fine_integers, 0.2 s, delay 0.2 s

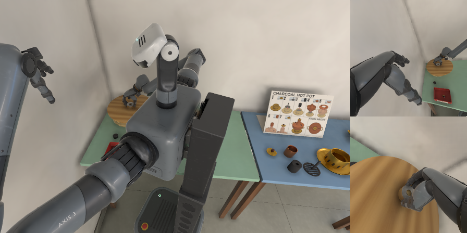R 489 -368 885, -1 0 -100, 98 19 -1, 38, tips 17 20 124, 26 74 125, 6 75 125, -14 43 57. L 362 148 1380, 0 -33 -94, -77 61 -21, 96, tips 17 13 122, 29 -106 123, 6 -107 125, -18 -107 121. Base. Camera -133 415 1678, 25 -69 -68, -92 -38 5
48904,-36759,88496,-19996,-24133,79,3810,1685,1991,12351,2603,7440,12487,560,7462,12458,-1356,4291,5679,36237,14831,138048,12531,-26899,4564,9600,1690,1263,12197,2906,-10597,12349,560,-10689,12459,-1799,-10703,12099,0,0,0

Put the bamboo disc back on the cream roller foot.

51858,-37590,88770,-20050,-24191,79,2356,2283,6278,10559,2403,4939,11773,560,5176,11622,-1347,4300,5681,36148,14961,138050,12523,-26892,4574,9600,1684,1262,12196,2906,-10596,12349,560,-10688,12460,-1799,-10703,12098,0,0,-1
